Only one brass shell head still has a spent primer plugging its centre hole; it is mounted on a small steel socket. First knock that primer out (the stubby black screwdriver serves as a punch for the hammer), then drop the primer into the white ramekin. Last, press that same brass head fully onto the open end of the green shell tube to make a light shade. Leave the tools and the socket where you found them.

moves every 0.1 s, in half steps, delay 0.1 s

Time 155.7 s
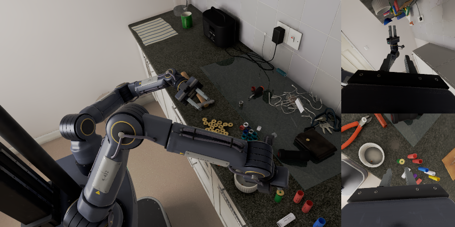C546 R549681332534593515588475460042e457605340 L506661407551495414574452546036e406693478

R478484496512532483506
R479484494514530483500
R479482492514532483505
R479482492514530485500
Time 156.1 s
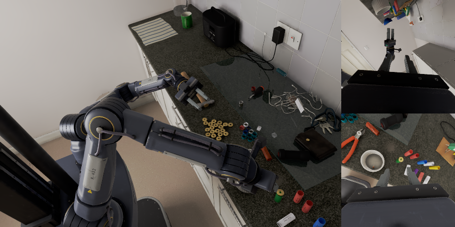C546 R544678331548587514572470438053e446598341 L506661407551495414574452546036e406693478

R478484496512528485500
R482488494509524487500
R488492495507516493500
R494494495504510496500
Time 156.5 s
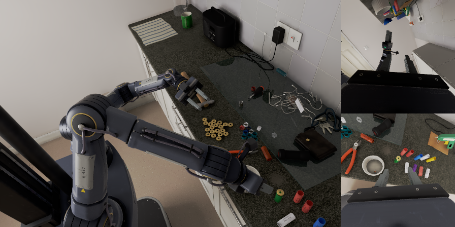C546 R540675330559580510555469423053e437595341 L506661407551495414574452546036e406693478

R496498498500504498503
hold
hold
hold
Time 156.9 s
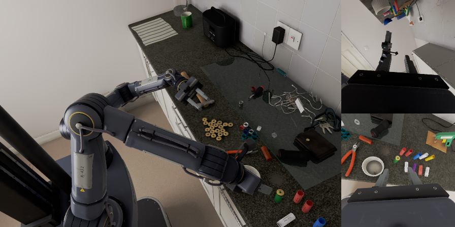C546 R540674330560579509553469421053e436594342 L506661407551495414574452546036e406693478

hold
hold
hold
hold
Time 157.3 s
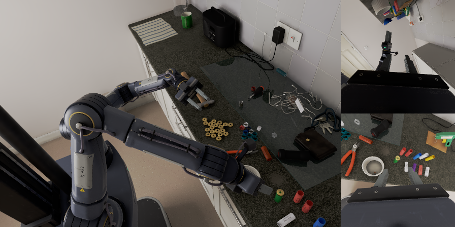C546 R540674330560579509553469421056e436594342 L506661407551496414574452546036e406693478

hold
hold
hold
hold
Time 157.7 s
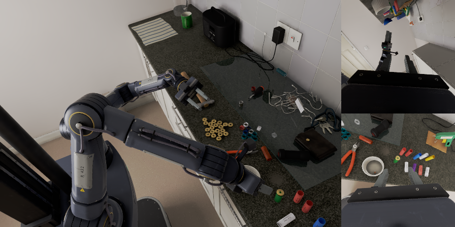C546 R540674330560579509553469421056e436595342 L506661407551496414574452546036e406693478

done
